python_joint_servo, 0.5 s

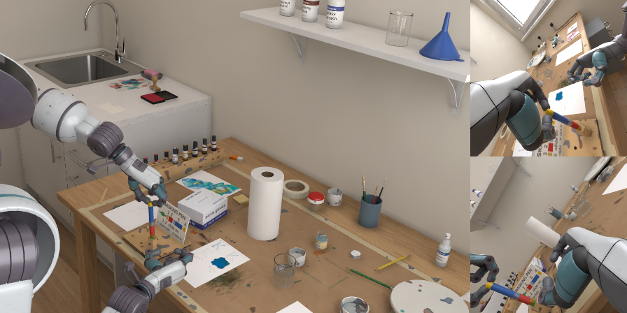R joints 14 5 -17 123 9 -22 84, 613 17 858, 53 85 -4, 85 -53 -5, 21, tips 24 29 133, 25 87 135, 8 55 93. L joints 134 60 -117 125 66 -32 10, 647 138 950, 27 2 -96, -44 89 -11, 1, tips 23 -41 132, 28 -70 133, 9 -55 84. Torso joints 421. Base. Camera -171 -1099 1854, 61 66 -44, 75 -66 5
right.servo_j([0.244, 0.091, -0.303, 2.150, 0.149, -0.377, 1.458])
right.gripper.move(0.021)
right.move_thumb(0.024, 0.029, 0.133)
right.move_index(0.025, 0.087, 0.135)
right.move_middle(0.008, 0.055, 0.093)
left.servo_j([2.338, 1.052, -2.049, 2.188, 1.159, -0.562, 0.175])
left.gripper.move(0.001)
left.move_thumb(0.023, -0.041, 0.132)
left.move_index(0.028, -0.070, 0.133)
left.move_middle(0.009, -0.055, 0.084)
torso.move(0.421)
base.move(0.000, 0.000, 0.000)

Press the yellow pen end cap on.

right.servo_j([0.249, 0.089, -0.303, 2.160, 0.148, -0.387, 1.458])
left.servo_j([2.387, 1.052, -2.071, 2.198, 1.185, -0.568, 0.172])
left.gripper.move(0.000)
left.move_thumb(0.026, -0.055, 0.127)
left.move_index(0.029, -0.059, 0.129)
left.move_middle(0.009, -0.055, 0.081)
torso.move(0.417)
